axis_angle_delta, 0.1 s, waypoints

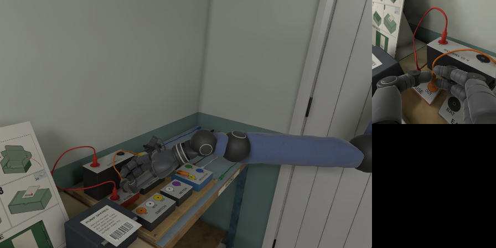R 996 -55 889, 84 19 -51, 22 -97 0, 3, tips 0 -15 158, 15 8 160, -15 13 160. Base. Camera 742 553 1304, 13 -94 -33, -98 -16 8

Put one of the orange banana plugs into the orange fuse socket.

position: -0.5 -0.2 -0.1; rotation: 0.65 0.47 -0.60 0.8; gripper: 0.0; thumb: 0.0 0.4 -0.2; index: 0.0 -0.4 -0.2; middle: 0.0 -0.3 -0.2
base: 0.0 0.0 0.0
